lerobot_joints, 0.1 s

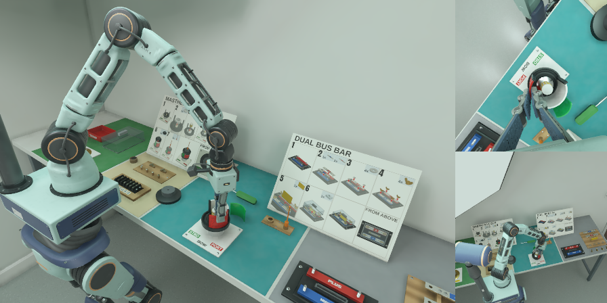R joints 42 30 -29 112 21 43 -44, 214 -410 106, 0 0 -100, 64 77 0, 4. Torso joints 400. Base. Camera -366 -749 712, 76 42 -49, 51 -86 4
{"j1.pos": 41.8, "j2.pos": 30.1, "j3.pos": -29.4, "j4.pos": 112.2, "j5.pos": 21.1, "j6.pos": 42.8, "j7.pos": -43.8, "grip.pos": 3, "t1.pos": 399.9, "forward.pos": 0.0, "left.pos": 0.0, "turn_left.pos": 0.0}

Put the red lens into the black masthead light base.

{"j1.pos": 41.9, "j2.pos": 30.5, "j3.pos": -29.2, "j4.pos": 111.9, "j5.pos": 21.0, "j6.pos": 43.1, "j7.pos": -44.1, "grip.pos": 12, "t1.pos": 399.5, "forward.pos": 0.1, "left.pos": 0.1, "turn_left.pos": 0.0}
